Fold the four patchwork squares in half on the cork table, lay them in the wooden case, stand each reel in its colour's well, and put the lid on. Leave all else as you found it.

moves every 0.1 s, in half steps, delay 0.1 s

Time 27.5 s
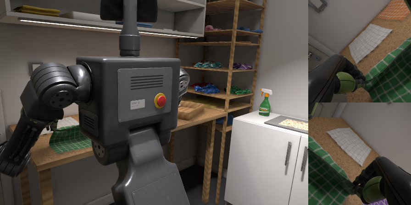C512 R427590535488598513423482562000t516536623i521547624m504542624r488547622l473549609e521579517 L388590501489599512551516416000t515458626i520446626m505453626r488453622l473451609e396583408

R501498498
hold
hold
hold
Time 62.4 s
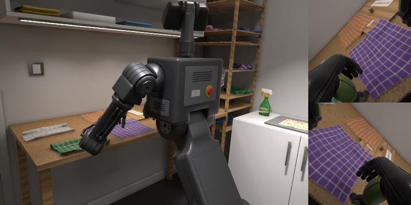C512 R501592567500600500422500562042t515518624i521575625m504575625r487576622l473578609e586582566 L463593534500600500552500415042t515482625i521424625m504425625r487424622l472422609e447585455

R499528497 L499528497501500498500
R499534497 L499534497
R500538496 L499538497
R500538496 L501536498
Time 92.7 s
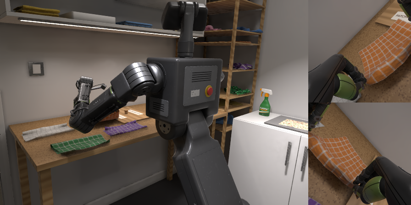C512 R445588590501600500417501555000t516536623i521548625m503545625r487547621l472549609e536566568 L408588558500600500552500415000t516458621i522452625m506458623r487453622l472451609e434568469

R524502466 L525502464
R525502468 L526502467
R520502475 L521502471
R515502481 L515500481
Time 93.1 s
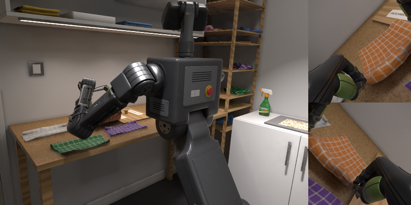C512 R450589583501600500417501555000t516536623i521548625m503545625r487547621l472549609e539571567 L413589550500600499552500415000t516458621i522452625m506458623r487453622l472451609e434572462

L508500491
R504498498
hold
L503496499
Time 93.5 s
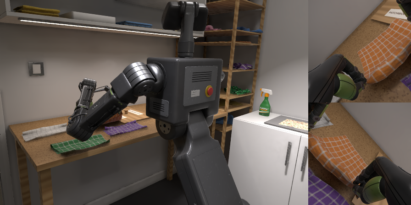C512 R451589581501600500417501555000t516536623i521548625m503545625r487547621l472549609e541572566 L414590549500600499552499415000t516458621i522452625m506458623r487453622l472451609e434573460

hold
R498492496500502500500 L499492494
R493488493 L495486490
R486482489501500503500 L491480485
R484478485 L488478481503500499500
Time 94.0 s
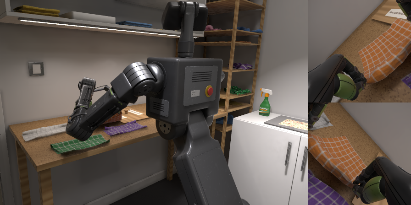C512 R450588580501600500417501556000t516536623i521548625m503545625r487547621l472549609e539572566 L413588548500600499552499415000t516458621i522452625m506458623r487453622l472451609e434573459

R487480483e484486499 L493482477e490490479
R494484480 L502486475
R505492482 L508492479
R510498488 L511498486
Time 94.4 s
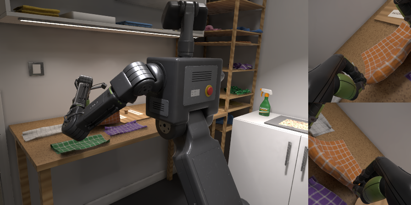C512 R446584577500600500417500556000t516536623i521548625m503545625r487547621l472549609e536570565 L411585543500600501552500415000t516458621i522452625m506458623r487453622l472451609e432571455

L509500494
hold
L503498499
R503498499
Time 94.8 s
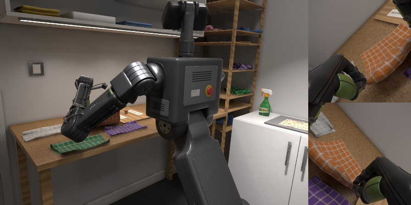C512 R447584575500600500417500556000t516536623i521548625m503545625r487547621l472549609e536570565 L413585541500600500552500415000t516458621i522452625m506458623r487453622l472451609e432571453

hold
hold
R504498500 L504496500
hold
R504498500
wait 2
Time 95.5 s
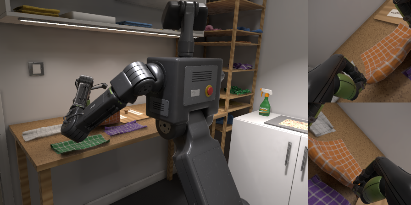C512 R448584575500600500417500556000t516536623i521548625m503545625r487547621l472549609e537570565 L413585541500600500552500415000t516458621i522452625m506458623r487453622l472451609e432571453

hold
R502502504500504500500 L500500507500502500500
R502506511500508500500 L498502515500506500500
R502508515498510499500 L495504523497508501500
R502510520497512498500 L492506528498508499500
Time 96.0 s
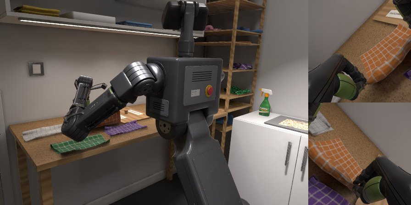C512 R448586577500600500419501559000t516536623i521548625m503545625r487547621l472549609e537571565 L412585543500600500550500413000t516458621i522452625m506458623r487453622l472451609e432571454

R501512522497512498500 L491506530498508499500
R501512522497512498500 L489508529498508499500
R499512521497512498500 L491506530498508499500
R497512519498510499500 L491508530498508499500
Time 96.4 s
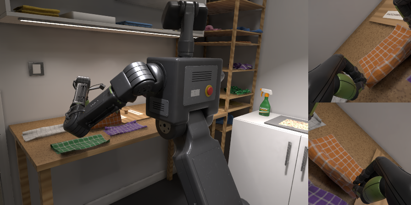C512 R447589582502600497425504566000t516536623i521548625m503545625r487547621l472549609e536570565 L409588550502600498544497410000t516458621i522452625m506458623r487453622l472451609e431569460

R495512518498504499500 L491508530497510501500
R495514518498502499500 L490510527497510501500
R494514517498500499500 L490510527498506499500
R494514517498500499500 L488512526498504499500
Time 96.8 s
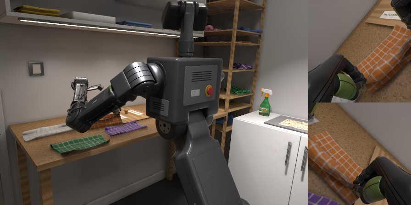C512 R446592586504600495428506569000t516536623i521548625m503544625r487547621l472549609e534569564 L407590556502600496538495407000t516458621i522452625m506458623r487453622l472451609e431567466

R492512516497500501500 L488512523498502499500
R492514516497500498500 L489514524498500499500
R492514516 L491516522497498498500
R494514517498500499500 L489518521
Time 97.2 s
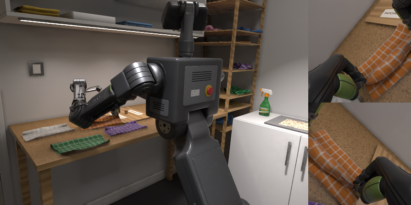C512 R443596590505600493428509569000t516536623i521548625m503544625r487547621l472549609e532567564 L404594562504600494537493407000t516458621i522452625m506458623r487453622l472451609e432564472

R492514516t503530485 L487518520498500499500
R492514516497500501500 L489518521497500498500
R492514516 L489518521
R491512518498500499500 L489518521497500501500
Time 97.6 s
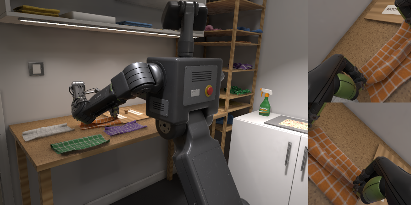C512 R441600594505599491428510568000t516536623i521548625m503544625r487547621l472549609e530565564 L401599567506599491537489408000t516458621i522452625m506458623r487453622l472451609e434561479

R492512516497500498500 L489518521497500501500
R493514515 L490516520498500499500
R494510510 L492512516498500499500
R497504508500500500500 L496506510
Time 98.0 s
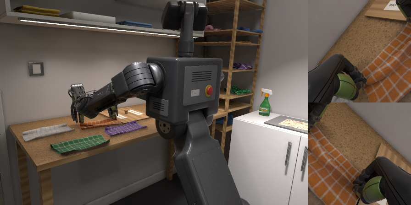C512 R439603597507599489428512568000t516536623i521548625m503544625r487547621l472549609e527562564 L398603571507599489536487408000t516458621i522452625m506458623r487453622l472451609e436557486

R501500503 L501502503
R503500499
L503496499
hold
Rt503529486m502493495l500501500 Lt503477489
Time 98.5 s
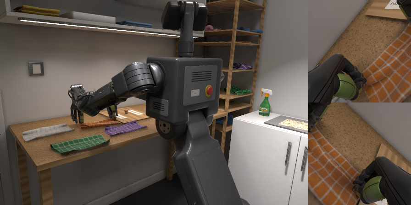C512 R438604598507599489428513568000t516536623i521548625m503544625r487547621l472549609e526561564 L397604573507599489536487408000t516458621i522452625m506458623r487453622l472451609e436555488

R503496499t502519492i499491496m501502498r500507502l498507501 L503496499498500499500t501487494i498509495m498496500r499493501l498494501
R503496499498500499500t500498499i500511500m500518501r500514501l498517502 Lt499507501i500490500m499482503r499484501l498481502
Rt499483502i500524501m499528501r499523501l500523501 Lt499523504i500476501m499469504r499475500l500474500
R500496500t499479502i499523500m501526501r500521500l502522499e497488508 Lt499528504i501479501m499468505r500482500
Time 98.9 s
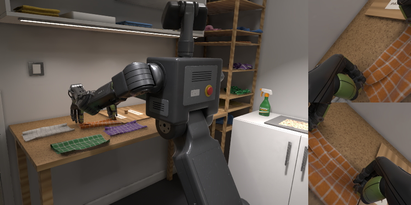C512 R438604598507599488428513568000t516538622i521553625m503554625r487556622l470559611e526561564 L397604573507599488536486408000t516458621i521447625m505450623r486443623l470440611e436554489

R500494500i500518500m501516500r501514499e498484511 L501496498t500520502i500483500m499483500r501491499l502490499
Rt500493500i500508499r501508499e497486508 Lt500507500i499492499m499493499r501493499l501495499
L502494501
R502498501i500501500r500502500 Lm500499500
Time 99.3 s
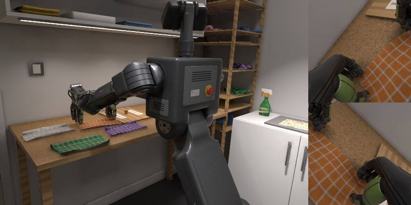C512 R438603598507599488428514568042t515518624i521574625m504575625r487575622l472577609e526559566 L396604573507599488536486408041t515482624i521426625m504425625r487427622l472424609e436554489

R502496501500498500500
hold
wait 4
L502496497
hold
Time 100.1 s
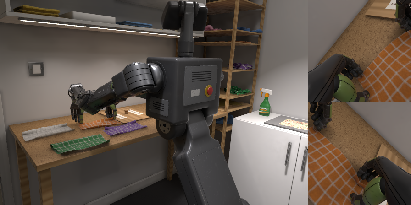C512 R438603599508599488427514567042t515518624i521575625m504575625r487576622l472577609e526559566 L396604573507599488536486408042t515481625i521425625m504425625r487424621l472423609e437554490

hold
hold
R498492506503500502500 L498490506503500502500
R493484515507500504500 L492482516507500504500
R489474517508500505500 L493468519510498506500
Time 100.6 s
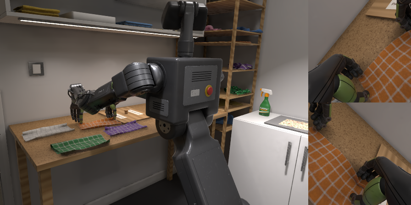C512 R437603599507599489427513568042t515518624i521575625m504575625r487576622l472577609e526558566 L396603574507599489536487408042t515481625i521425625m504425625r487424621l472423609e437553490

R492464516510502506500 L496456514512498507500
R500454504512502507500 L502448497512500507500
R509452494510500506500 L512448481510500506500
R515454481507496504500 L522454469507496504500
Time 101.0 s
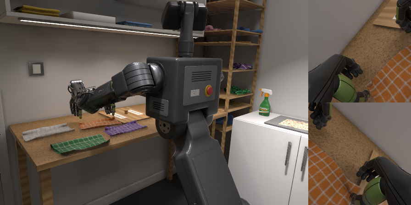C512 R435596603502600497428504569042t515518624i521575625m504575625r487576622l472577609e526557567 L394595577502600497537496407042t515481625i521425625m504425625r487424621l472423609e435554488

R520458475503494502500 L526462462502494501500
R524466470502492501500 L528472459500492500500
R524470470500492500500 L529476457498492499500
R526472467500492500500 L531476455498492499500
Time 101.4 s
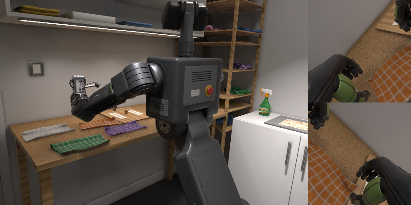C512 R439587598500600500425500566042t515518624i521575625m504575625r487576622l472577609e530560569 L399587569500600500542500409042t515481625i521425625m504425625r487424621l472423609e432560478

R526474467500492500500 L528476456500492500500
R522480473498492499500 L523482467500494500500
R515484484498494499500 L517486477498496499500
R508492491 L509492489
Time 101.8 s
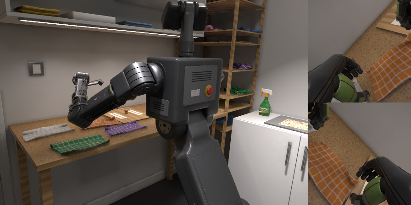C512 R443582591500600500421500561042t515518624i521575625m504575625r487576622l472577609e534562571 L404582561499600500547500412042t515481625i521425625m504425625r487424621l472423609e431564471

hold
hold
hold
R503496499
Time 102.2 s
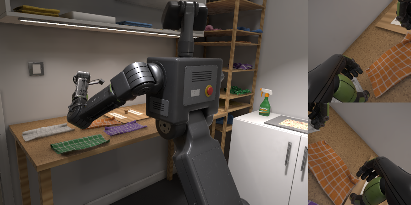C512 R444581590501600500420501560042t515518624i521575625m504575625r487576622l472577609e534562571 L405582559500600499547499412042t515481625i521425625m504425625r487424621l472423609e431564470

hold
hold
R502496501 L502498501
hold
hold
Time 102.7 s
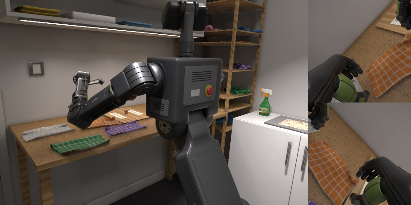C512 R444581590501600500420501560042t515518624i521575625m504575625r487576622l472577609e534562571 L405582559500600499547499412042t515481625i521425625m504425625r487424621l472423609e431564471

L503496499
hold
B500503500
B500511500
B499523500
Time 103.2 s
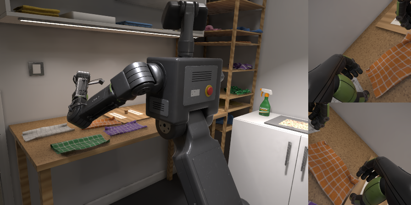C512 R444581590500600500420500560042t515518624i521575625m504575625r487576622l472577609e534562570 L405581559500600499547499412042t515481625i521425625m504425625r487424621l472423609e431564470

B499535500
B499544501
B499550501
B499554501
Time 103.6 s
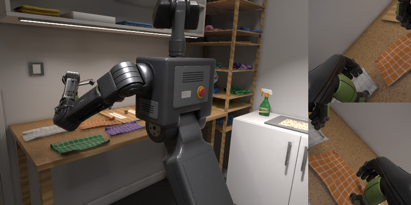C512 R431581578500600500420501560042t515518624i521575625m504575625r487576622l472577609e523562561 L392581548500600499548499412042t515481625i521425625m504425625r487424621l472423609e421564460

B499554500
B499552500
B499547501
B499540501
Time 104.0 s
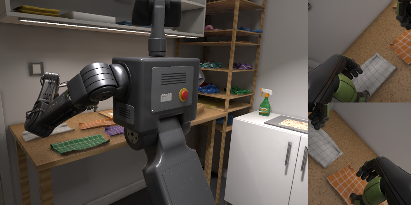C512 R413581562501600500420501560042t515518624i521575625m504575625r487576622l472577609e506562545 L374582531500600499548499412042t515481625i521425625m504425625r487424621l472423609e403564445

B499530500
R508498503 B499519500
L508496503500500500500 B499507500
hold
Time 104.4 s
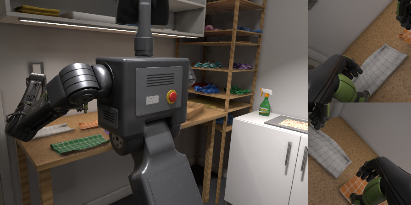C512 R404581554501600500420501560042t515518624i521575625m504575625r487576622l472577609e496562535 L366582523500600500548500412042t515481625i521425625m504425625r487424621l472423609e393564435

hold
hold
hold
hold
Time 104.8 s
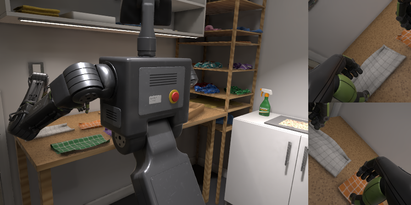C512 R406581555500600500420501560042t515518624i521575625m504575625r487576622l472577609e496562535 L367581524500600499548499412042t515481625i521425625m504425625r487424621l472423609e393564435

hold
hold
hold
R515502488 L517502487
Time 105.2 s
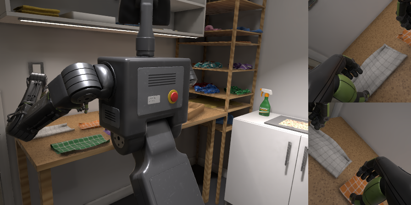C512 R405581554501600500420501560042t515518624i521575625m504575625r487576622l472577609e496562535 L366582523501600500548499412042t515481625i521425625m504425625r487424621l472423609e393564434

R527508472 L530508472
R539514456 L541514457500502500500
R546516449 L551516449
R550518447500498500500e542522508 L555518447500502500500
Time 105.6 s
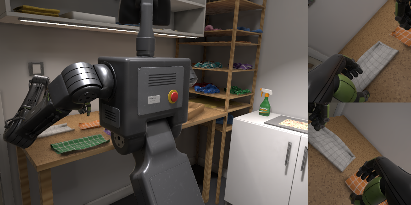C512 R411583547500600500420500560042t515518624i521575625m504575625r487576622l472577609e500566534 L373584516500600500547500412042t515481625i521425625m504425625r487424621l472423609e394568429

R550518447e545516512 L555518447
R550520447e539522501 L555518447500502500500
R549520446e535526494 L555520447500504500500
R550518447 L555520447
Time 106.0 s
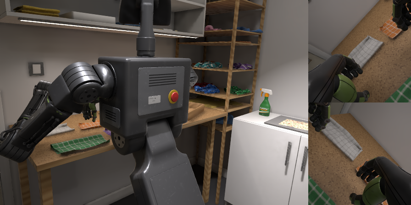C512 R422588535500600500419500559042t515518624i521575625m504575625r487576622l472577609e509572535 L385588505500600501546501411042t515481625i521425625m504425625r487424621l472423609e396575417

R548518447500498500500 L554518449498502499500
R538514458 L543514458
R527508472 L529510473
R515504488 L515504488
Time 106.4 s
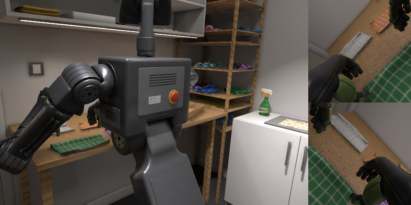C512 R431592525500600500419500558042t515518624i521575625m504575625r487576622l472577609e516577533 L395592494500600500545500411042t515481625i521425625m504425625r487424621l472423609e400579406

L505500496500502500500
hold
hold
hold
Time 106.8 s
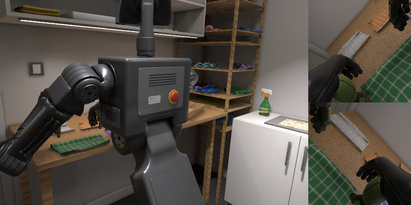C512 R432592524500600500419500558042t515518624i521575625m504575625r487576622l472577609e517578532 L396593494500600500544500410042t515481625i521425625m504425625r487424621l472423609e400579404

hold
R501498498
R501500498
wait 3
R502504501t500505500i500496500m500495500r500495500l500495500 L501504503t500495500i500504500m500505500r500505500l500505500
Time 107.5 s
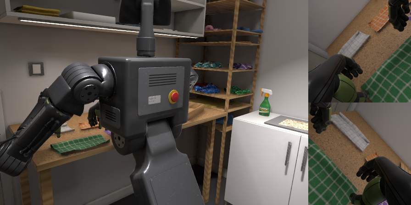C512 R432593524500600500419500558042t515518624i521575625m504575625r487576622l472577609e517578532 L396593494500600500544500410042t515481625i521425625m504425625r487424621l472423609e400579404

R498512503499502502500 L497512505
R497520505t500502500i500499500m500499500 L494520506499502502500i500504500r500505500
R497524505500502500500t500508499i500496500m500499500r500498500 L493524507t500497499i500501500m500501500
R495528504t499500500i501500500 L493526507t500490498i500504499m500502499
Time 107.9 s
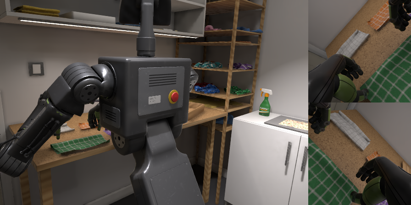C512 R431596525500600500419500559035t515522624i521572625m504572625r487571622l472573609e518579531 L394597495500600500543500410033t515477625i521429625m504430625r487429621l472427609e401580404

R496528502t500509498i500495499m500497499 L495528504t500498500i500501500m500501500
R499528502502502501500t500498500i500500501m499500500 L498528503500502500500t500494499i500503500m500502500
R501526503i500500501m500499500 L501528503t500505501i500499501m500499501
R502520501t500496501i500501500 L502520501m500499500
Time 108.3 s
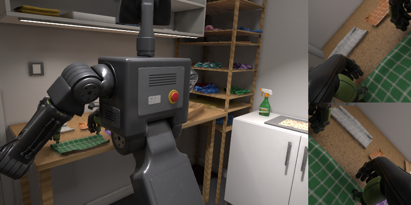C512 R430603526500600500420500560028t515527623i521569625m504570625r487570622l472572609e519581530 L393603496500600499542499409025t515471624i521431625m504431625r487430621l472427609e402581403

R503514499 L501514498m500499500
R503506499
R501500498
hold
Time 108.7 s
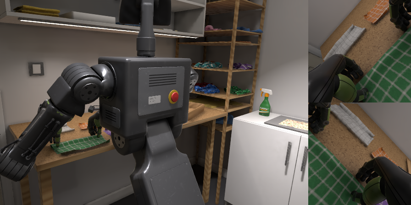C512 R430606526500600500420500560031t515524624i521570625m504570625r487570622l472572609e521582529 L393606496500600499542500409031t515476624i521430626m504430625r487430621l472427609e403582402

L503498499
hold
R503500499 L503500499
R503504499 L503504499
R503506499 L503506499
R503506499 L503504499
R503506499 L503504499
